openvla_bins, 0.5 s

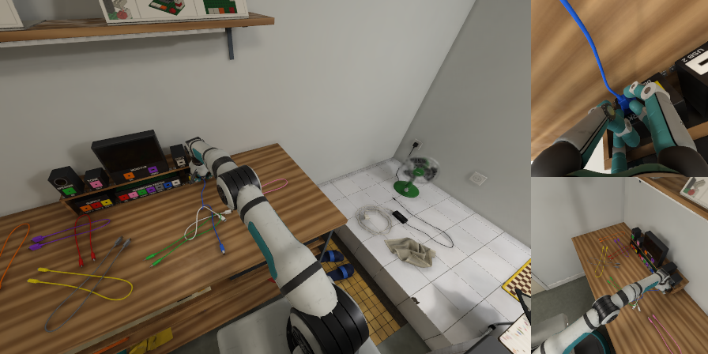R -324 1 1073, -13 50 85, -39 -82 42, 38, tips 0 28 100, 21 -5 147, 14 20 148, -17 21 149, -21 -6 147. Base. Camera 783, 0 -73 -68

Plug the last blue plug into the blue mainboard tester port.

133 121 109 128 128 128 65 128 128 128 128 128 128 129 128 127 128 128 128 129 127 128 128 128 128
